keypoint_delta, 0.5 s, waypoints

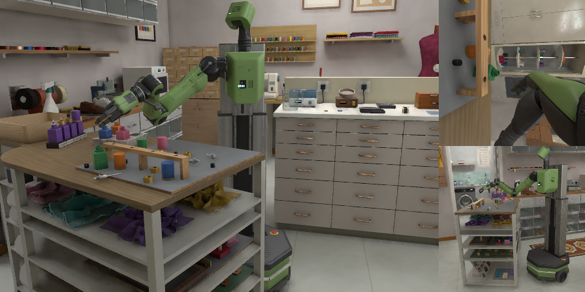R -417 227 1349, -79 61 3, -10 -8 -99, 96, tips 15 -12 123, 23 103 125, 6 106 126, -10 41 66. Base. Camera 1260, 0 24 97, 100 2 0

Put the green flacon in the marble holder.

R500498501t500500500i500504499m500500500r500500499 B500500597
